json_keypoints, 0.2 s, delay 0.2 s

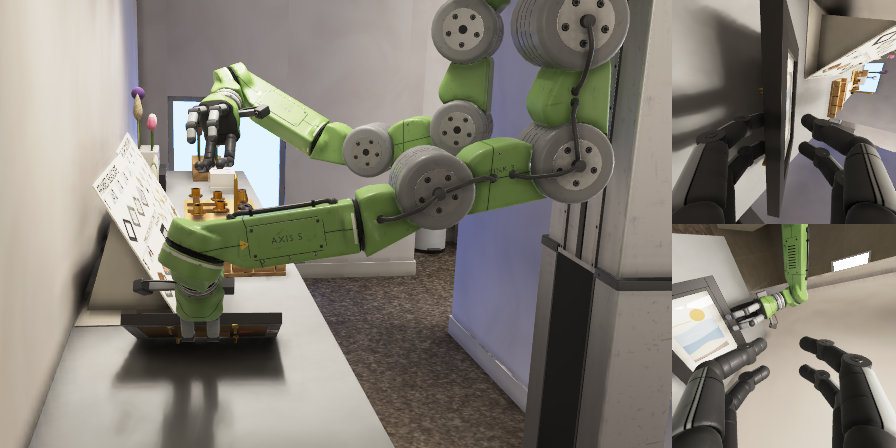R 532 -175 341, 18 90 -39, 23 34 91, 36, tips 18 -26 147, 18 25 147, -18 26 147, -18 -26 147. L 534 -21 106, 0 -78 -62, -1 -62 78, 36, tips 18 26 147, 18 -25 147, -18 -26 147, -18 26 147. Base. Camera 489 1090 510, -14 -96 -23, -99 13 4
{"right": {"points": [510.5, -283.2, 387.8, 526.2, -184.2, 316.1, 538.7, -165.1, 366.8], "thumb": [18.3, -26.2, 146.9], "index": [18.4, 25.4, 146.9], "middle": [-18.4, 25.7, 146.9], "ring": [-18.4, -25.6, 146.6]}, "left": {"points": [534.2, 73.5, 180.9, 533.8, -37.9, 128.3, 534.2, -3.3, 84.6], "thumb": [18.3, 26.4, 146.6], "index": [18.4, -25.5, 146.8], "middle": [-18.4, -25.8, 146.5], "ring": [-18.4, 25.9, 146.6]}, "base": [0.0, 0.0, 0.000]}

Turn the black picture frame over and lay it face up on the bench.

{"right": {"points": [510.3, -283.4, 387.8, 521.2, -191.9, 296.5, 543.4, -157.9, 386.6], "thumb": [18.3, -47.7, 146.9], "index": [18.4, 47.5, 147.0], "middle": [-18.4, 47.6, 146.9], "ring": [-18.4, -47.7, 146.7]}, "left": {"points": [533.8, 58.5, 160.8, 533.4, -40.3, 83.7, 534.1, 18.9, 41.8], "thumb": [18.3, 33.0, 146.5], "index": [18.4, -35.9, 145.6], "middle": [-18.4, -37.9, 146.4], "ring": [-18.4, 33.2, 146.5]}, "base": [0.0, 0.1, 0.000]}
